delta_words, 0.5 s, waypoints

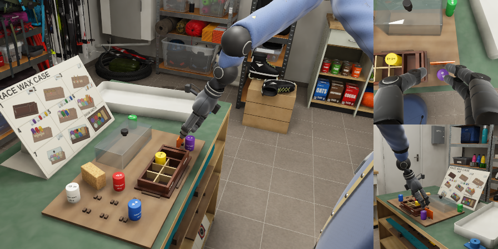R 39 578 949, -38 91 18, 42 0 91, 41, tips 0 -33 176, 15 31 178, -15 31 178. Camera 687, 3 51 86, 100 -6 0

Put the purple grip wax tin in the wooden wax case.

R right 14 down 10 away 18 tipnear 4 tipright 8 open 1t500500500i500500500m500501500
